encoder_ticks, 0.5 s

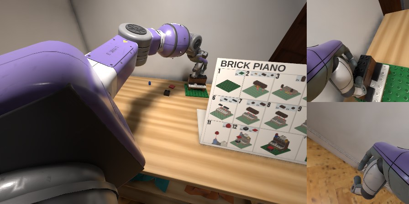R joints 49 124 4 97 -82 77 -131, 454 -491 327, 1 0 -100, 76 -65 1, 7, tips 17 31 107, 18 63 108, 6 44 74, -10 40 66. L joints -41 128 64 51 104 -45 5, 697 469 78, 1 0 -100, -99 -13 -1, 16, tips 17 -25 107, 18 -67 108, 7 -45 63, -10 -43 56. Torso joints 261. Base. Head 60 40. Camera 170 73 392, 38 66 -64, 87 -50 0
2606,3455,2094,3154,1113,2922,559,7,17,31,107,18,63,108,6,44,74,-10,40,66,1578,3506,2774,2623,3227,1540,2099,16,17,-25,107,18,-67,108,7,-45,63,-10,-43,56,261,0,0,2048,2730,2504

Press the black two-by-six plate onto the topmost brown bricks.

2597,3458,2099,3152,1114,2920,561,6,17,32,106,18,63,108,6,44,74,-10,40,65,1551,3514,2776,2608,3237,1558,2090,1,18,-31,105,18,-62,106,7,-45,63,-10,-42,56,261,0,0,2048,2730,2504
